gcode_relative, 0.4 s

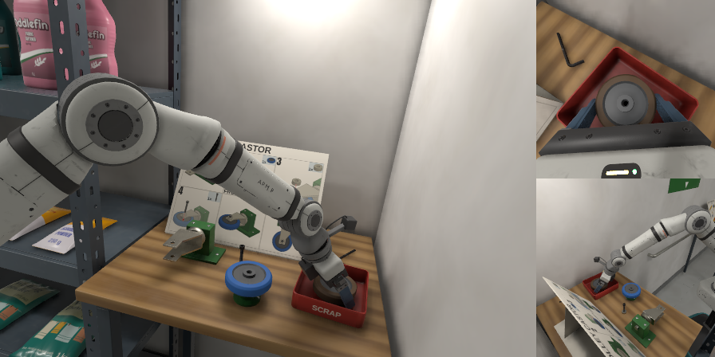R 749 -293 21, 45 -27 -85, -52 -86 0, 98. Base. Camera 148 -485 469, 79 53 -32, 58 -81 10

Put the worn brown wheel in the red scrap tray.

G91 G1 X-0.4 Y0.3 Z-0.6 A0.0 B0.0 C0.0 S110.0
